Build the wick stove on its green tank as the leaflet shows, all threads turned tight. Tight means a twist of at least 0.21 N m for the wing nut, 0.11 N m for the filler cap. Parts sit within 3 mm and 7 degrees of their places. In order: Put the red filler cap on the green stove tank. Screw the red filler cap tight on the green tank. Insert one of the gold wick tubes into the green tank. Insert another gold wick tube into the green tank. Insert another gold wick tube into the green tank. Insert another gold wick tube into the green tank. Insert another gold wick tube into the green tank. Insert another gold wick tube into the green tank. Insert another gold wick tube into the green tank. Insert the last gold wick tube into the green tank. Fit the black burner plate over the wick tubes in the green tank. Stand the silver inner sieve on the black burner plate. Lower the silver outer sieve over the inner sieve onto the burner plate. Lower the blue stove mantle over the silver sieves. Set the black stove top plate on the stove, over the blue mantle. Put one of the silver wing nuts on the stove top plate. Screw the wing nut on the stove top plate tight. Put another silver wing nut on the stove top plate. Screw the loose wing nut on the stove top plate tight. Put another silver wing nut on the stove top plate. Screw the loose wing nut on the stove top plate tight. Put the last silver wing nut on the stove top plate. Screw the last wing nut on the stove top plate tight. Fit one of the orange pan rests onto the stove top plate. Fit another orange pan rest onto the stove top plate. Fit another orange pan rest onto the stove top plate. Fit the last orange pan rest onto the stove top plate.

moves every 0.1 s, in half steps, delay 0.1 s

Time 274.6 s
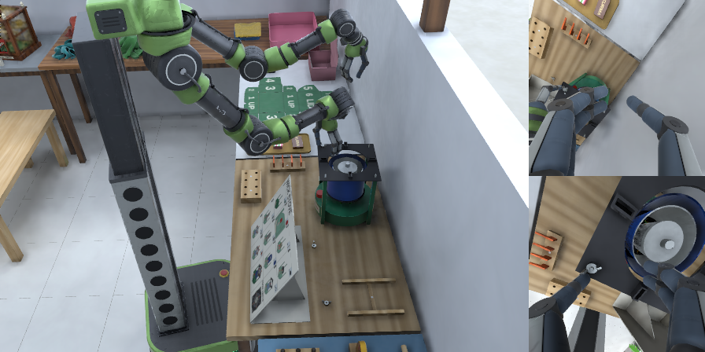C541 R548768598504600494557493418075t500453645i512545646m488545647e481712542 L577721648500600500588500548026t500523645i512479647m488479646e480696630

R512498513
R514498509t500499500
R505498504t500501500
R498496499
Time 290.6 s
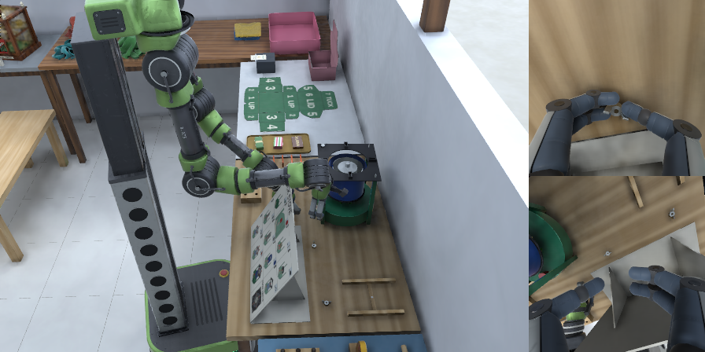C541 R535776521500600500463500407030t500476630i512523631m488523631e443728514 L506834573500600500595500469007t500514629i512494630m488486630e430725611

L497486501t500496499i500501499m500504499
L497472501
L497464501
L497466501i500501500m500505498
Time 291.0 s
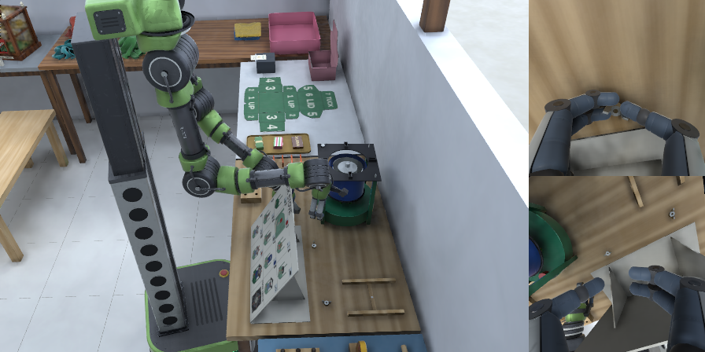C541 R536776521500600500463500407030t500476630i512523631m488523631e443728514 L506832573500600500595500470005t500513629i512494629m488486631e428726612

hold
L497490501
hold
hold
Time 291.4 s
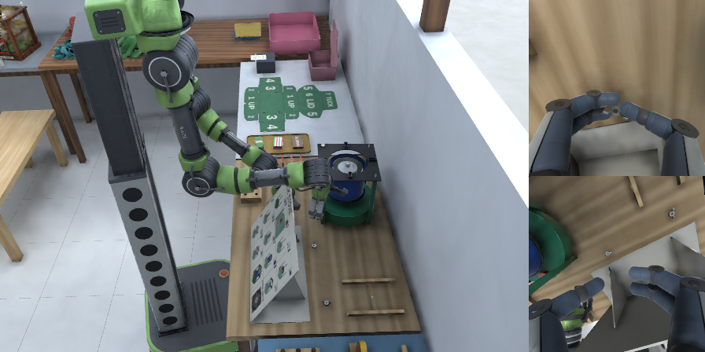C541 R535776521500600500463500407030t500476630i512523631m488523631e443728514 L506828573500600500595500470005t500513629i512495629m488486631e425727614

hold
L502476505500494500500
L508452514498488499500
L514418524498478499500
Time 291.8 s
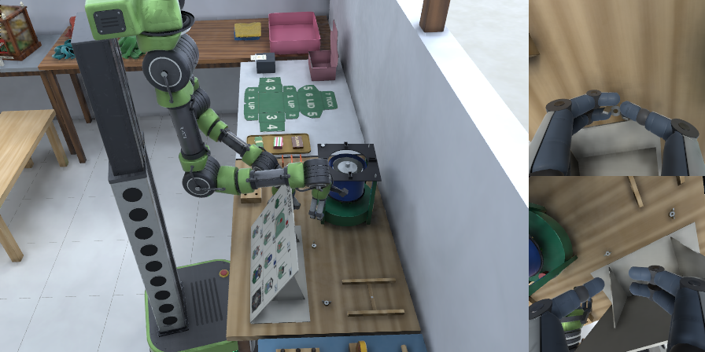C541 R535776521500600500463500407030t500476630i512523631m488523631e443728514 L507826573500600500596500471005t500513629i512495629m488486631e425727614

L520396533498468499500
L526378535500460500500
L529372530500456500500
L533368521500452500500
